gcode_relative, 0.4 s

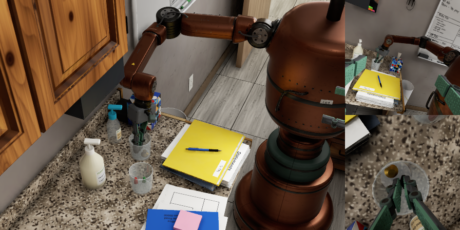R 531 -574 51, 20 -5 -98, 91 -37 20, 8. L 443 63 397, -12 -99 -7, -99 11 8, 138. Camera 1582 31 1192, -71 -31 -63, -41 91 1

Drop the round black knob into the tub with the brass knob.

T1 G91 G1 X0.5 Y0.5 Z-0.3 A0.0 B0.0 C0.0 S0.0
